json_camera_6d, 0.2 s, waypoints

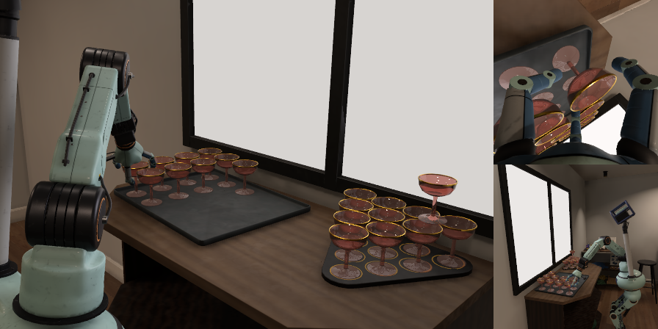R -375 30 1649, -2 63 78, 2 -78 63, 95, tips 0 -32 147, 58 34 147, -58 33 147. Base. Camera 581, 2 -96 -28
{"arm": {"position": [-0.375, 0.030, 1.649], "rotation": [-1.000, -0.024, -0.004, 0.016, -0.778, 0.628], "gripper": 0.095, "thumb": [0.000, -0.032, 0.147], "index": [0.058, 0.034, 0.147], "middle": [-0.058, 0.033, 0.147]}, "base": [0.000, 0.000, 0.000]}

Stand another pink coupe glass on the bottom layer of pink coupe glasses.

{"arm": {"position": [-0.375, 0.031, 1.651], "rotation": [-1.000, -0.025, -0.004, 0.017, -0.780, 0.626], "gripper": 0.095, "thumb": [0.000, -0.032, 0.147], "index": [0.058, 0.034, 0.147], "middle": [-0.057, 0.033, 0.147]}, "base": [0.000, 0.000, 0.000]}
